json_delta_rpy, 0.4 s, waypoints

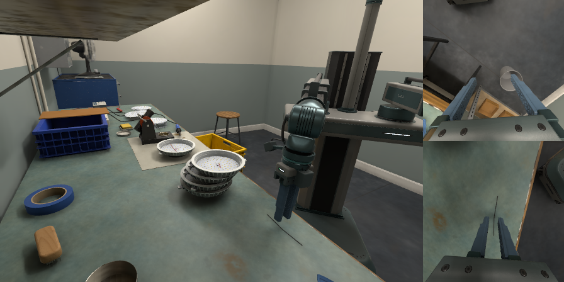R 737 -292 41, 6 -6 -100, -70 71 -8, 20. L 793 170 41, 0 0 -100, 0 100 0, 80. Camera 1220 -340 397, -90 -27 -35, -29 96 3

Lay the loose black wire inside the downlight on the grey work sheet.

{"right": {"position": {"x": 4.6, "y": 5.2, "z": -0.9}, "rotation": {"roll": 2.8, "pitch": 2.7, "yaw": 0.1}}, "left": {"position": {"x": 0.0, "y": 0.0, "z": 0.1}, "rotation": {"roll": 0.0, "pitch": -0.1, "yaw": 0.0}}}
